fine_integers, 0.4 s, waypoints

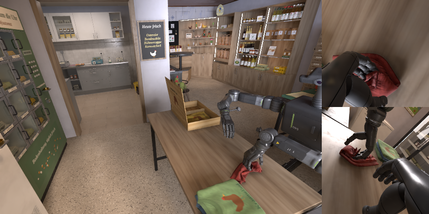R 500 -185 903, 12 29 -95, 35 88 31, 62, tips 15 8 124, 21 85 125, 4 85 125, -12 86 121, -28 88 109. L 485 30 830, -34 19 -92, -81 44 39, 49, tips 15 -13 124, 21 -78 126, 4 -76 125, -13 -79 122, -28 -81 109. Base. Camera 1169 528 1543, -23 -88 -42, -96 28 -6
49969,-18517,90252,5728,29889,4756,6217,1473,809,12427,2093,8523,12531,446,8529,12493,-1235,8569,12150,-2781,8811,10946,48488,3035,83032,14752,-24911,-5094,4876,1487,-1325,12434,2110,-7770,12578,421,-7630,12520,-1274,-7941,12203,-2809,-8111,10922,0,0,0

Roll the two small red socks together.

49993,-18524,90233,5731,29891,4752,6207,1507,732,12420,2096,8443,12554,450,8534,12488,-1233,8556,12199,-2774,8829,10940,48429,2983,83253,15401,-26029,-2624,5338,1482,-1294,12444,2114,-8222,12479,422,-8075,12519,-1257,-8056,12205,-2721,-8313,10947,0,-21,1
